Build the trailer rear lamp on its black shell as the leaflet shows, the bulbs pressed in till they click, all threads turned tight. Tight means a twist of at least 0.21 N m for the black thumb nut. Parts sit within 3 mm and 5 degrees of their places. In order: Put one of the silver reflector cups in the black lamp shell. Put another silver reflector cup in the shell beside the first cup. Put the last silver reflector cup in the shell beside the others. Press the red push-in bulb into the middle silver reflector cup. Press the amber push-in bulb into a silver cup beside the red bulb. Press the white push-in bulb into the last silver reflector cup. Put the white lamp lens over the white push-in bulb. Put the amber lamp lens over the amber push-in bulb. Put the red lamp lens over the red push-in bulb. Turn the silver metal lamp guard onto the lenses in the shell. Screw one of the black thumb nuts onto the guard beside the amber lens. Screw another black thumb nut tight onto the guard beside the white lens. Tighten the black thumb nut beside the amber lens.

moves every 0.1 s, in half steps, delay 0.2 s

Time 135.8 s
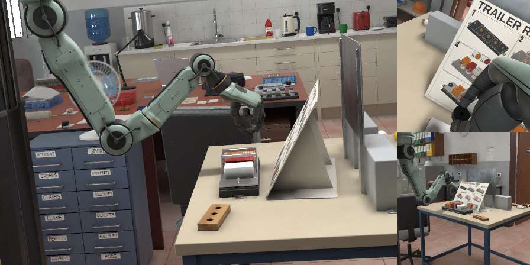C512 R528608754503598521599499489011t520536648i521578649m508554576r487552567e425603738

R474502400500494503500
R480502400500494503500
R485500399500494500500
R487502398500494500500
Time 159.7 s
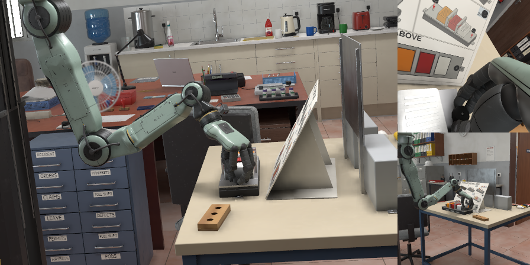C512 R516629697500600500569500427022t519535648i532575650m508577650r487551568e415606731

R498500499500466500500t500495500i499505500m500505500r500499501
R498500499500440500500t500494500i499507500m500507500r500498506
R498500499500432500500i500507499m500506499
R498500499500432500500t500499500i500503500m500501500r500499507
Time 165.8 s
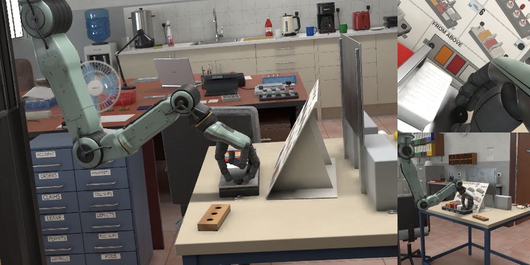C512 R516625697500600500599500485035t518529648i531582650m507584650r487550572e414606726

R506436562499478502500t501501500m500499500r500499504
R509450586500468503500r500499502
R508468593502464501500r500499501
R508482593502464501500
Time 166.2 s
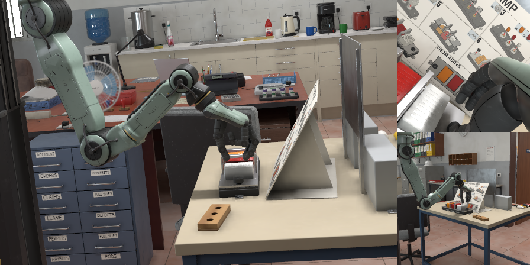C512 R517610711500600499600500501035t519529649i531583650m508583650r487549579e421604726

R507492592502464501500
R509496589503462500500
R509500589503462500500
R508502590500464500500
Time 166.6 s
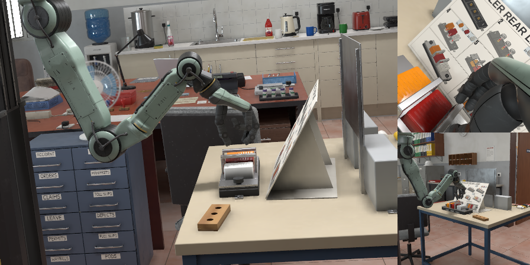C512 R519607731500600500596500529034t519530649i531583650m508583650r487548579e425603730

R508508593500464500500
R509514596503464500500
R509526596503466500500
R508540593503470500500
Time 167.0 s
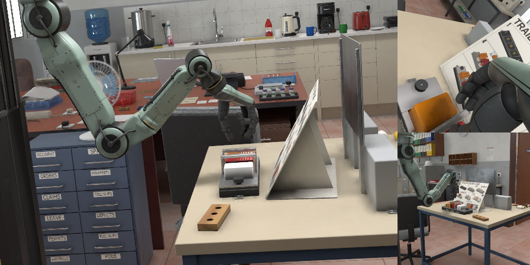C512 R521608749500600499586501552034t519530649i531583650m508583650r487548579e429601734

R507554573503480500500
R504560548
R502558525501498498500
R501548508
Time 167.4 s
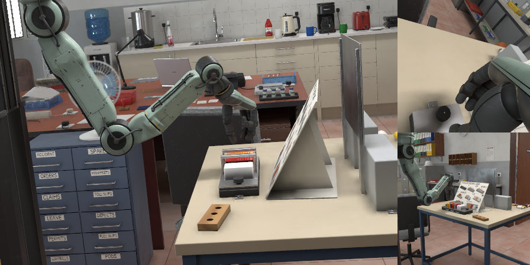C512 R523620768499600500574501567034t519530649i531583650m508583650r487548579e428602739

R499538502
R498528499
R500514500
R500504500
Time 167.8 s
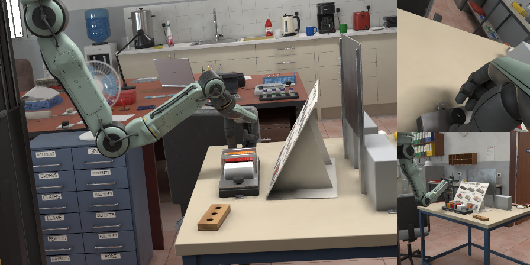C512 R523628769500600500574500567034t519530649i531583650m508583650r487548579e425603739

hold
hold
Rt500502500m500498500
Rt500505500i500496501m500494500
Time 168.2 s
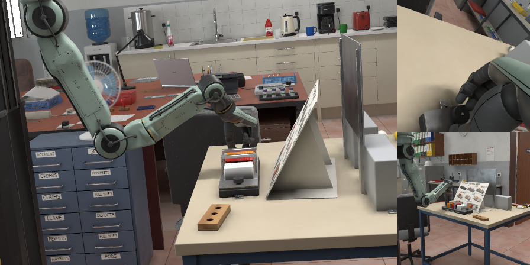C512 R523629769500600500574500567033t519531649i531583650m508582650r487548579e424603739

Rt500509500i500493501m500491500
Rt500511500i500490500m501489500
Rt500503500m500494500
Ri499498499m500497498
Rt501514496i498493498m499492496r500500499
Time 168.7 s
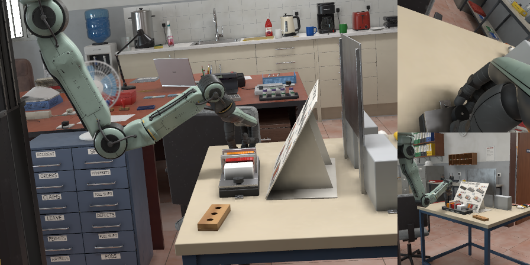C512 R523629769500600500574500567022t519534650i531576650m508576651r487548579e425603739

Rt503527491i498488496m499487494r500500496
R500500500500504500500t504536486i498483494m499482492
R500500500500530500500r500500496
R500500500500558500500t503532488i497484495m500483493r500500497
R500498500500556500500t505535487i497484495m499482492r500500497
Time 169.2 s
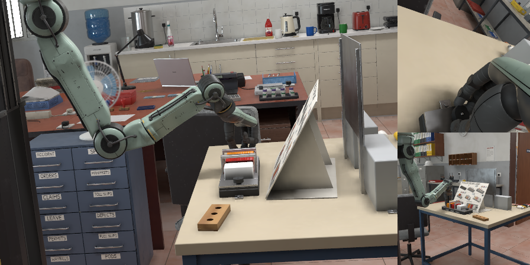C512 R523629769500600500584500554019t517537649i532574650m508576650r487548575e423604739

R501498498500530500500t508534486i497486495m499480491r500501497
R503500497500510500500t510534487r500501497
Rt511532488i497489496r500501497
hold
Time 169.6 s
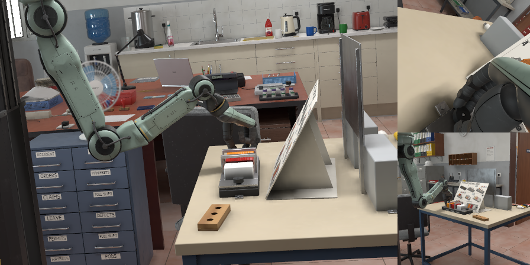C512 R523629770500600501593500536018t514537648i531571649m509577651r487549571e419605741

R501500496498508499500t512531488i497490496m498481491r500501498
R501500496500530500500
R501498496500540500500
R502498494500526500500t512531488m497479491r500502499
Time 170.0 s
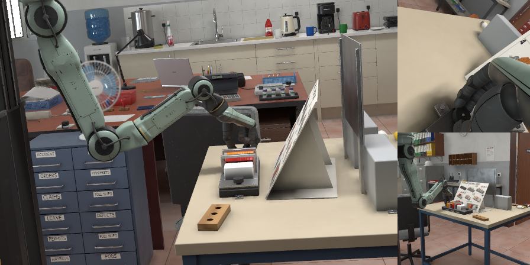C512 R523629770500600501597499523018t515537648i531571649m510578651r487550569e418605742

Rt513532488i498489496m497477490
Rt514533487
hold
R500500500500500500500
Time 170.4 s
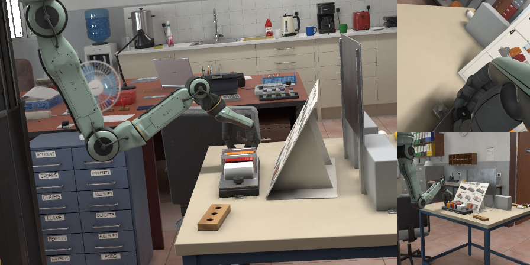C512 R523629770500600501599499517017t515538648i532571649m507576650r487552568e417605742

hold
Rt514533487i496488496m500480491
R501500498
R500500500500500500500
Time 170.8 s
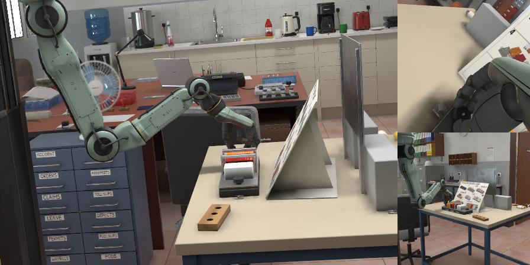C512 R523629770501600501598499517017t515538648i532571649m507576650r487552568e417605742

hold
Rt515533487
hold
Rt513527491i497490496m500483493
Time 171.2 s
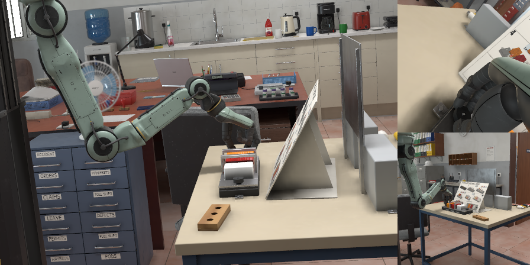C512 R523629770501600501598499518017t516538648i531572650m507576650r487552568e417606742

R501500498499498502500t505510498i499496499m500493498
R504498495499494502500t499500500i500501500m501500500
R502498494499492502500t499500500m500501500
R501500496500490500500t499500500i500501500
R503500497500488500500t500500499m500501499
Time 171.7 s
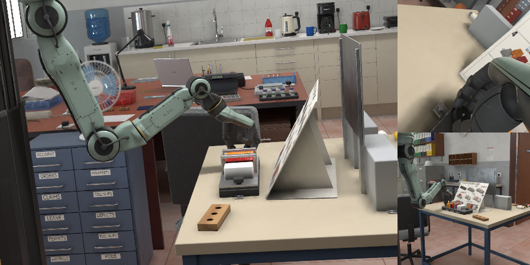C512 R523629770500600500597500523021t516536649i532574650m507578651r487552568e418605742

R501500496500486500500t499498499i499502500m500503500
R501500496500486500500t500494499i499507499m500507499r500499503
R501498498500488500500t502490500i500512500m501509500r500497507
R500480500500492500500t503490500i499515499m501509499r500497508
